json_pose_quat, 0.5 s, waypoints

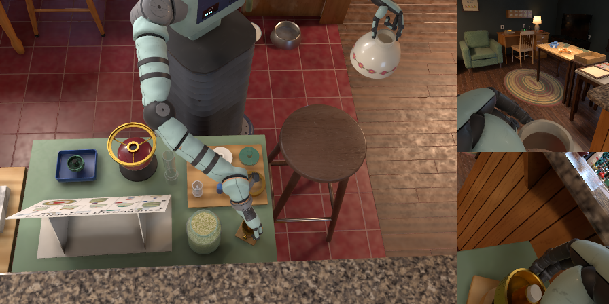R 663 -334 66, 0 -1 -100, 99 -17 0, 47, tips 12 8 104, 18 68 105, 3 67 105. L 560 223 466, 50 -52 -70, -72 -69 0, 33, tips 12 -7 105, 12 -69 105, 5 -38 52. Base. Camera 909 -716 1432, -32 32 -89, 65 76 4
{"right": {"position": [0.663, -0.334, 0.066], "rotation": [0.002, 0.765, 0.644, -0.002], "gripper": 0.047, "thumb": [0.012, 0.008, 0.104], "index": [0.018, 0.068, 0.105], "middle": [0.003, 0.067, 0.105]}, "left": {"position": [0.560, 0.223, 0.466], "rotation": [0.153, 0.848, -0.360, 0.357], "gripper": 0.033, "thumb": [0.012, -0.007, 0.105], "index": [0.012, -0.069, 0.105], "middle": [0.005, -0.038, 0.052]}, "base": [0.000, 0.000, 0.000]}

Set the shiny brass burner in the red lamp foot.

{"right": {"position": [0.629, -0.313, 0.157], "rotation": [0.001, 0.710, 0.704, -0.001], "gripper": 0.032, "thumb": [0.015, 0.044, 0.095], "index": [0.017, 0.044, 0.099], "middle": [0.004, 0.054, 0.101]}, "left": {"position": [0.560, 0.223, 0.467], "gripper": 0.018, "thumb": [0.014, -0.036, 0.099], "index": [0.016, -0.040, 0.099], "middle": [0.005, -0.037, 0.053]}}
